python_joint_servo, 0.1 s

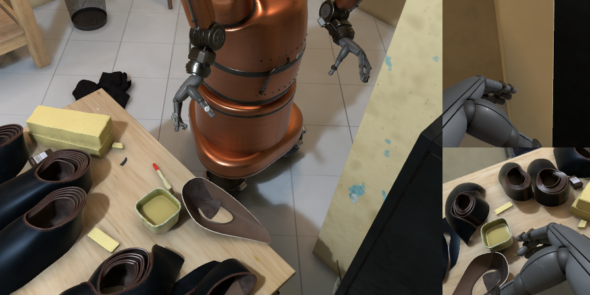R joints 57 19 8 145 26 -49 70, 292 -488 801, 79 -23 -57, -53 -73 -43, 77, tips 13 -10 103, 16 89 104, 3 69 103, -11 76 103. L joints -10 61 -6 141 -13 -85 30, 415 -14 769, 34 -70 -62, -94 -21 -28, 81, tips 13 10 103, 18 -89 104, 3 -89 105, -11 -90 102. Torso joints 7. Camera 905 -969 1609, -47 45 -76, 67 74 2
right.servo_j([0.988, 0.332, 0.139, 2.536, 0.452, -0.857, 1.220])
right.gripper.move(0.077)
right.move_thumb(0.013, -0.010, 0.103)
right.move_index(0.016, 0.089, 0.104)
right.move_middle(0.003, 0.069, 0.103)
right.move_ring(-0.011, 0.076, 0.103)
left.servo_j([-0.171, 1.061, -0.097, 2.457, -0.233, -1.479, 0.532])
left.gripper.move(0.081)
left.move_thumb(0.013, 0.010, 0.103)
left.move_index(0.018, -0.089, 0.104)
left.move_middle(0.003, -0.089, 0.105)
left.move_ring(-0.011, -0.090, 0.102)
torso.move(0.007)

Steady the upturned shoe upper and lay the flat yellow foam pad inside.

right.gripper.move(0.060)
right.move_index(0.013, 0.089, 0.104)
right.move_middle(0.005, 0.037, 0.064)
right.move_ring(-0.009, 0.033, 0.061)
